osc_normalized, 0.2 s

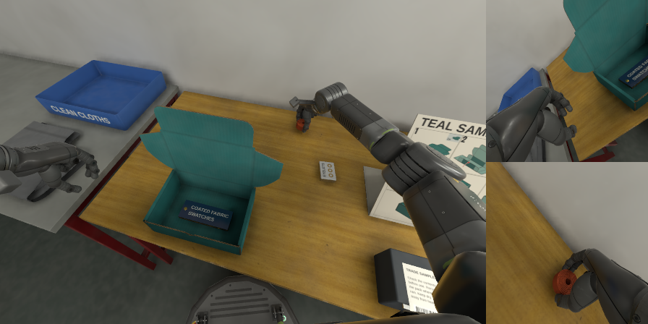R 695 -299 24, 0 -1 -100, 100 -3 0, 47, tips 15 14 124, 24 75 126, 7 76 125, -9 41 58, -21 40 53. L 382 344 169, 0 0 -100, -90 43 0, 26, tips 15 -26 124, 24 -67 125, 6 -67 125, -10 -40 66, -22 -39 60. Base. Head -5 49. Camera 100 -6 569, 61 -6 -79, -8 -100 1

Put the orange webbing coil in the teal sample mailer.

[-0.003, 0.000, 0.176, 0.000, 0.000, 0.000, 0.33, 0.000, 0.000, 0.000, 0.000, 0.000, 0.000, 0.000, 0.000, 0.000, -0.006, 0.005, -0.002, 0.000, 0.000, 0.000, 0.000, 0.000, 0.000, 0.000, 0.000, 0.000, 0.47, 0.000, 0.000, 0.000, 0.000, 0.000, 0.000, 0.000, 0.000, 0.000, 0.000, 0.000, 0.000, 0.000, 0.000, 0.000, 0.000, 0.000, 0.000, 0.000, 0.000]
